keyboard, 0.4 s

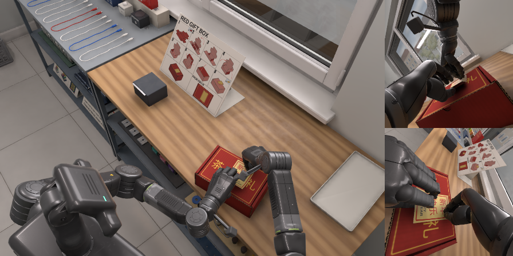R 201 1015 623, 8 100 5, -42 -1 91, 0, tips 14 42 124, 21 49 125, 4 49 124, -13 51 122, -28 53 109. L 140 1002 569, 41 65 64, -37 76 -54, 17, tips 15 -29 124, 22 -61 126, 4 -61 126, -12 -60 121, -28 -61 109. Base. Camera 1115, -1 78 63, 100 1 0

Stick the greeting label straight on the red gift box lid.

L> d2 f2 w3 k12 j7 z9 thumb 0 2 0 index -1 0 0 ring 0 -2 0 little 1 0 0
